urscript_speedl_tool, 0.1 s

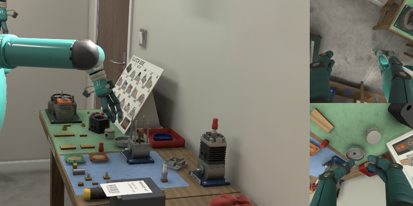R -123 445 1669, 42 90 -8, 22 -2 97, 30, tips 0 -24 146, 12 23 147, -12 23 147. L -701 241 2162, 0 100 0, 63 0 -77, 126, tips 0 75 145, 12 -74 147, -12 -74 147. Base. Camera 544, 1 22 97, 100 -6 0

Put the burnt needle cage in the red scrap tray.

speedl(in_tool([0.231, 0.053, -0.133, 0.08, 0.29, 0.04]), a=5) # right
rq_move(205) # right
set_thumb([0.000, 0.004, 0.020]) # right
set_index([0.000, -0.013, 0.011]) # right
set_middle([0.000, -0.013, 0.011]) # right
speedl(in_tool([0.000, 0.000, 0.000, 0.00, 0.00, 0.00]), a=5) # left
rq_move(0) # left
set_thumb([0.000, 0.000, 0.000]) # left
set_index([0.000, 0.000, 0.000]) # left
set_middle([0.000, 0.000, 0.000]) # left
set_base([0.000, 0.000, 0.00])
